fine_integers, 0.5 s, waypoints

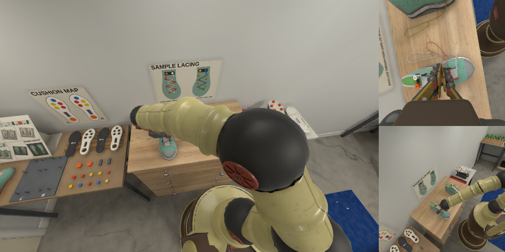R 460 234 1078, 26 -26 -93, -94 14 -31, 2. Camera 44 190 1733, 57 -10 -82, -16 -99 1
45980,23450,107821,-19501,23443,-5779,164

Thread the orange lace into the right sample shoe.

46054,23573,107767,-19526,23445,-5765,0
